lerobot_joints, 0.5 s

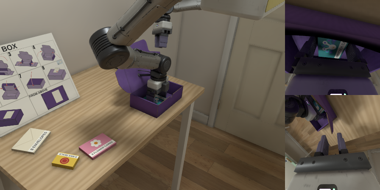R joints 44 43 -73 110 76 -73 -3, 376 -127 1001, -23 36 -90, 84 -39 -37, 28. L joints 42 19 -107 95 38 -69 95, 276 32 816, 0 0 -100, 3 -100 0, 87. Torso joints 707. Base. Camera -238 873 1408, 50 -71 -51, -80 -60 5
{"right_j1.pos": 43.5, "right_j2.pos": 43.1, "right_j3.pos": -73.0, "right_j4.pos": 110.4, "right_j5.pos": 76.2, "right_j6.pos": -73.5, "right_j7.pos": -3.0, "right_grip.pos": 29, "left_j1.pos": 42.3, "left_j2.pos": 19.0, "left_j3.pos": -107.1, "left_j4.pos": 95.3, "left_j5.pos": 38.1, "left_j6.pos": -68.7, "left_j7.pos": 95.5, "left_grip.pos": 93, "t1.pos": 706.9, "forward.pos": 0.0, "left.pos": 0.0, "turn_left.pos": 0.0}

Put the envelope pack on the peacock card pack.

{"right_j1.pos": 43.5, "right_j2.pos": 43.1, "right_j3.pos": -73.0, "right_j4.pos": 110.4, "right_j5.pos": 76.2, "right_j6.pos": -73.5, "right_j7.pos": -2.9, "right_grip.pos": 29, "left_j1.pos": 43.8, "left_j2.pos": 20.4, "left_j3.pos": -105.9, "left_j4.pos": 100.8, "left_j5.pos": 38.9, "left_j6.pos": -72.5, "left_j7.pos": 96.7, "left_grip.pos": 94, "t1.pos": 706.9, "forward.pos": 0.3, "left.pos": 0.0, "turn_left.pos": 0.0}
